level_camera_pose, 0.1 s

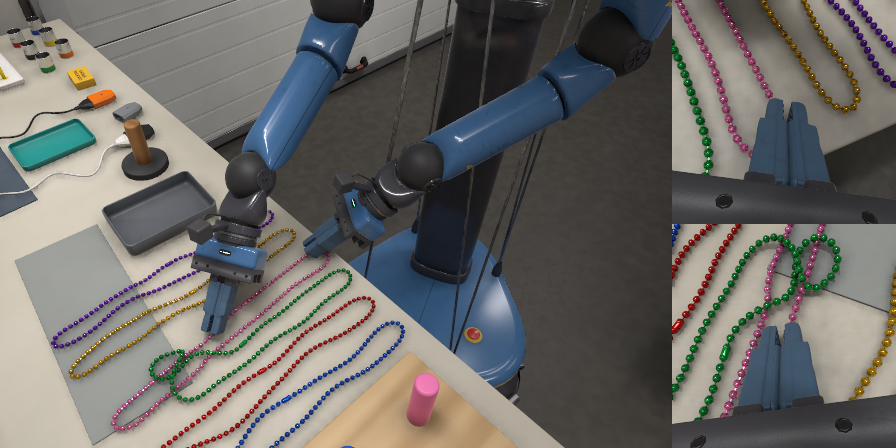R -178 644 407, -24 65 -73, -95 0 31, 5. L -36 644 558, -75 64 -16, -21 0 98, 5. Camera 662, 0 73 69, 100 0 0
R455661352476565427405500531005 L491661390425564484479500598005

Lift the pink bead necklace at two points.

R456661352476565427405500531000 L491661390425564484479500598000
